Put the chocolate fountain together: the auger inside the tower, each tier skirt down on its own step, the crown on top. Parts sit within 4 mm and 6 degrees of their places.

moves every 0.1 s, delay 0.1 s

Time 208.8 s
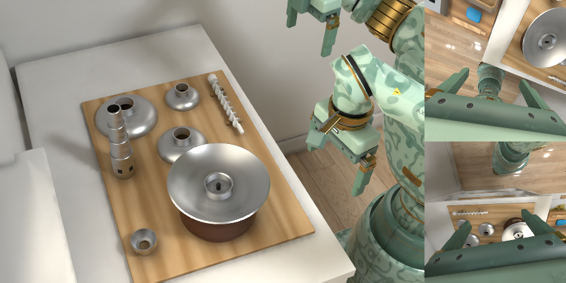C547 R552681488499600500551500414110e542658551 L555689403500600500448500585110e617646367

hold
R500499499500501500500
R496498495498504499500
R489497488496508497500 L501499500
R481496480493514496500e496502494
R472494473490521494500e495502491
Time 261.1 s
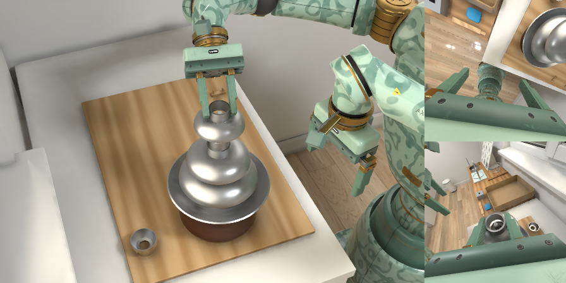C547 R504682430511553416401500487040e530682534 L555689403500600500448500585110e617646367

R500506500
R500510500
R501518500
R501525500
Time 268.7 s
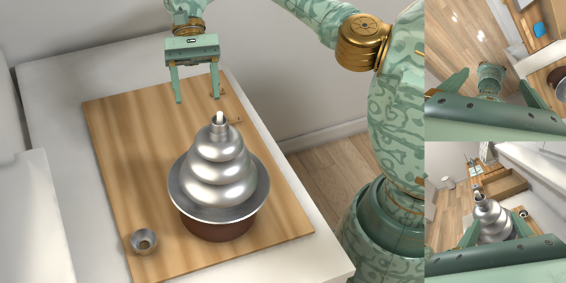C547 R494689448512554416401500486066e531676549 L604690369500600500409500542110e675646375

R498500513500503500500 B499497513
R499500511500502500500 B499498512
R499500510500502500500e506504506 B500498511
R500499509 B500499509
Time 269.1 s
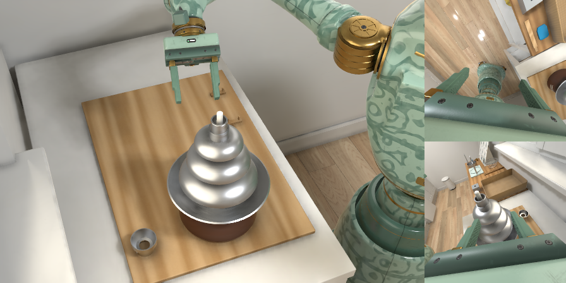C547 R494689449512553416401501486066e532676549 L607689369500600500407500538110e679646376

R499499507500501500500 B500499508
R500500507500501500500 B500499506
R500500505 B500499505
R500500504500501500500 B500499504
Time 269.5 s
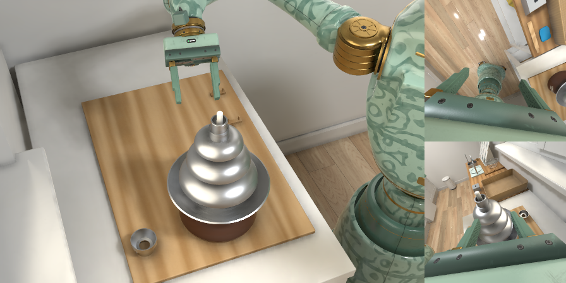C547 R494689448512553416401501486066e532677548 L610689368500600500407500536110e681646377

hold
hold
hold
R491493500500500500524
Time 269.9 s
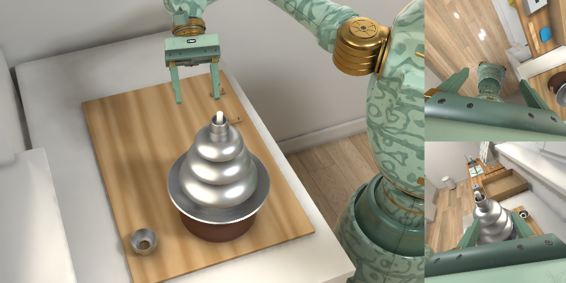C547 R494689448512553416401501486066e532677548 L610689368500600500406500535110e682646378

R482487498
R476485491
R474487482
R475494470
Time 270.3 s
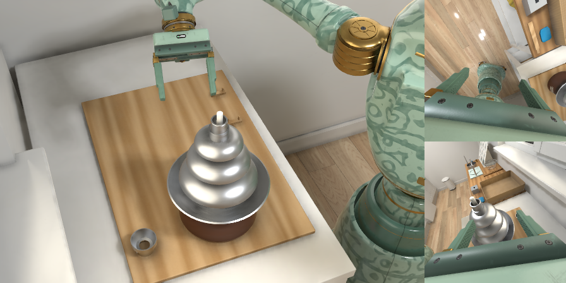C547 R488685447512553416401501486090e528676544 L610689368500600500406500535110e681646378

R478502460
R482511454
R486517451
R489522451500500500500
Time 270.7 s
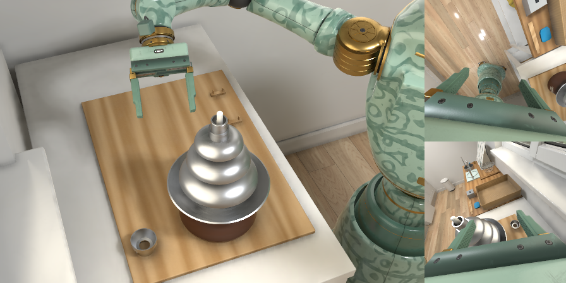C547 R478686432513554417401501485090e516676530 L610689368500600500406500535110e682646378

R492525453500498500500
R494529455500492501500
R495532457501487502500
R496534460502484502500
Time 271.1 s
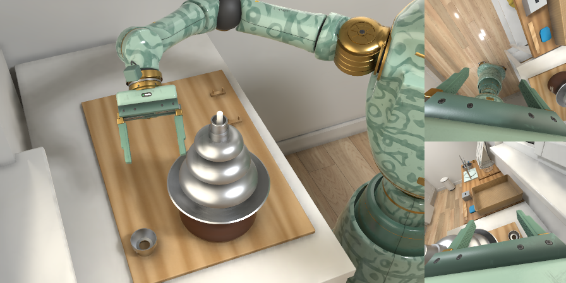C547 R474696412517554418402501480090e508681514 L610689368500600500406500535110e681646378

R497536463503484501500
R497539466502489501500
R496543470501494501500
R494546480
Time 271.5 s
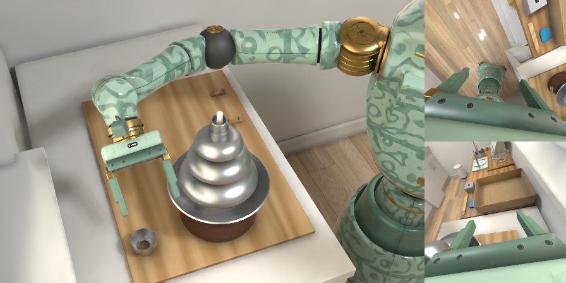C547 R473711396534557425409501459090e503689490 L610690368500600500406500535110e682646378

R492546490
R491543505e502512494
R490539518e501509505
R488532532
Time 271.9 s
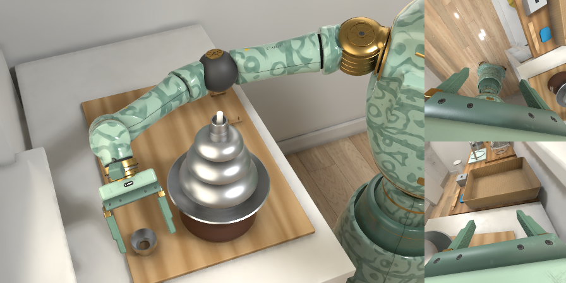C547 R470731391535557426410500457090e504696480 L610689368500600500406500535110e682646378

R488526540
R490518536
R493512527
R497506514
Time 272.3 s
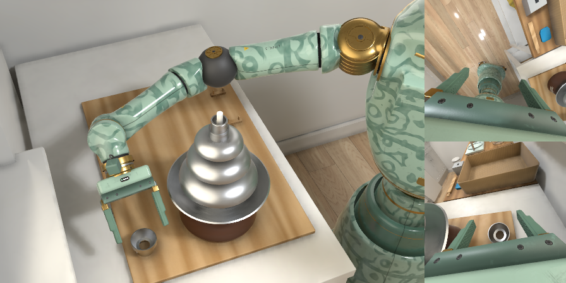C547 R465742406535557426409500458090e504698487 L610689368500600500406500535110e681646378

R500502505500500500500
hold
hold
hold
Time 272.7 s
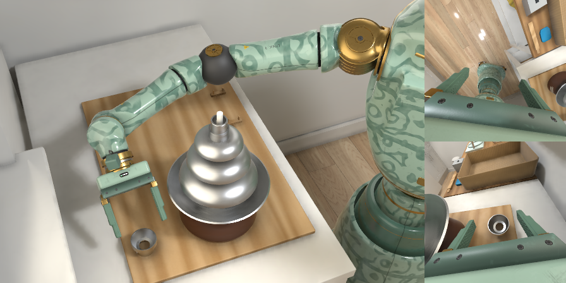C547 R464744409535557426409500458090e504698489 L610689368500600500406500535110e682646378

R501509497
R501519494
R502524493
R502521494
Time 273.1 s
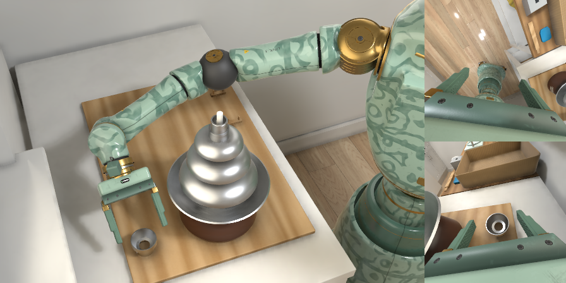C547 R464749408535558426410500457090e505700487 L610689368500600500406500535110e681646378

R502515496
R502510497
R501506499
hold
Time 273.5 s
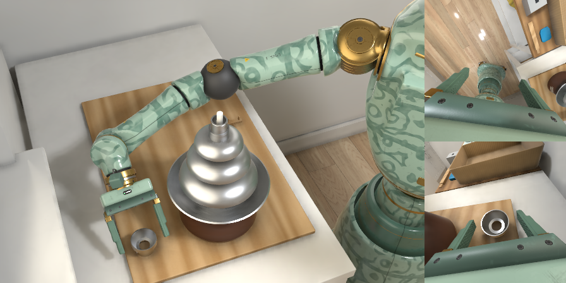C547 R465755406535558426410500457090e506704483 L610689368500600500406500535110e681646378

hold
R500499501500500500460
R500499501500500500460
R501499500500500500469
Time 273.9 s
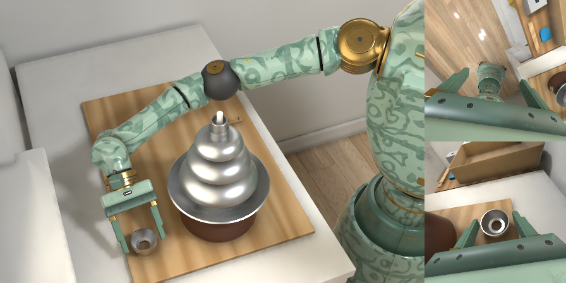C547 R465755406535558426410500457058e506704482 L610689368500600500406500535110e681646378

hold
hold
hold
R496484501
R493467502
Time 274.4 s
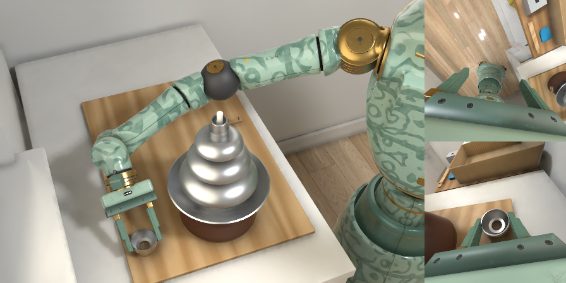C547 R465755406535558426410500457055e506704483 L610689368500600500406500535110e681646378

R496453504
R502446506
R508443507
R512443508
